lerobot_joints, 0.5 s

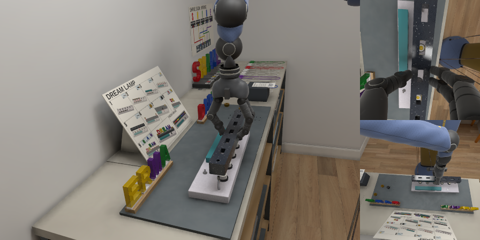R joints 105 19 -109 124 -71 5 12, 560 18 992, -1 0 -100, -100 -2 1, 38, tips 0 -29 176, 15 31 178, -15 31 178. Torso joints 753. Base. Camera 372 836 1392, 37 -84 -39, -92 -37 -9
{"j1.pos": 105.4, "j2.pos": 19.0, "j3.pos": -108.8, "j4.pos": 124.3, "j5.pos": -70.5, "j6.pos": 4.6, "j7.pos": 12.3, "grip.pos": 25, "thumb_x.pos": 0.0, "thumb_y.pos": -29.2, "thumb_z.pos": 175.8, "index_x.pos": 15.2, "index_y.pos": 30.9, "index_z.pos": 177.6, "middle_x.pos": -15.2, "middle_y.pos": 30.8, "middle_z.pos": 177.9, "t1.pos": 752.6, "forward.pos": 0.0, "left.pos": 0.0, "turn_left.pos": 0.0}

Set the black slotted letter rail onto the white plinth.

{"j1.pos": 105.6, "j2.pos": 17.4, "j3.pos": -109.7, "j4.pos": 128.0, "j5.pos": -71.3, "j6.pos": -3.2, "j7.pos": 17.2, "grip.pos": 15, "thumb_x.pos": 0.0, "thumb_y.pos": -3.2, "thumb_z.pos": 165.8, "index_x.pos": 15.2, "index_y.pos": 8.0, "index_z.pos": 170.7, "middle_x.pos": -15.2, "middle_y.pos": 8.8, "middle_z.pos": 170.9, "t1.pos": 752.6, "forward.pos": 0.1, "left.pos": 0.1, "turn_left.pos": 0.0}
